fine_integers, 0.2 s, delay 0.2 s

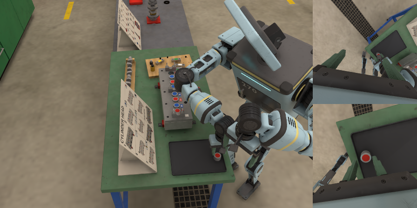R 433 57 59, 0 0 -100, 82 -57 0, 45. L 549 212 338, 0 0 -100, 0 -100 0, 110. Base. Camera 1130 494 1229, -41 -55 -72, -78 63 -4
43292,5688,5870,-27834,-14524,-15,4459,54943,21203,33825,31404,4,3,11000,0,0,0

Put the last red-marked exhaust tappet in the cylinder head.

43604,5491,3476,-27837,-14519,-18,4459,54961,21196,33814,31405,3,-1,11000,-20,-5,1
